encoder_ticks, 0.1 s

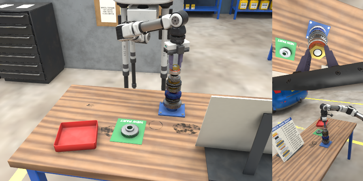R joints 13 108 -76 72 -76 109 -146, 758 247 268, -1 0 -100, -50 87 0, 35. Torso joints 528. Base. Camera 1751 242 726, -84 -16 -52, -18 98 -2
2192,3279,1185,2866,1182,3287,388,35,528,0,0,2048

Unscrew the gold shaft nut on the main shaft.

2189,3279,1183,2866,1179,3290,378,50,528,0,0,2048
